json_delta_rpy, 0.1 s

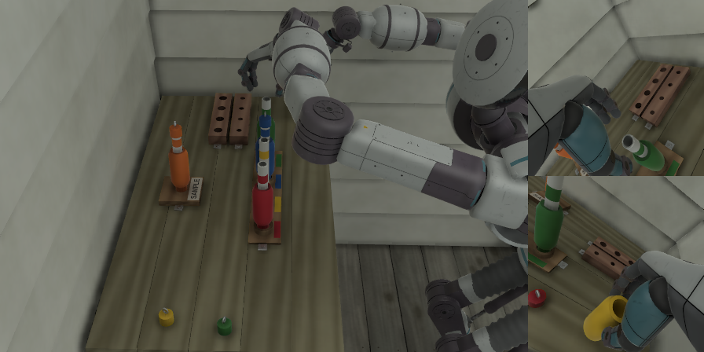R 563 -629 147, 0 0 -100, 100 2 0, 48, tips 21 22 153, 33 91 154, 9 89 154. L 692 -400 276, 0 0 -100, -88 47 0, 69, tips 21 -13 153, 34 -102 154, 9 -103 154. Base. Camera 626 1314 1240, 3 -80 -60, -100 -4 0

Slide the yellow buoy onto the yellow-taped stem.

{"right": {"position": {"x": 0.7, "y": 14.9, "z": 17.9}, "rotation": {"roll": 0.0, "pitch": 0.2, "yaw": 0.8}, "grip": 0.27}, "left": {"position": {"x": 4.6, "y": 11.9, "z": 15.3}, "rotation": {"roll": -0.1, "pitch": 0.0, "yaw": 1.5}}}
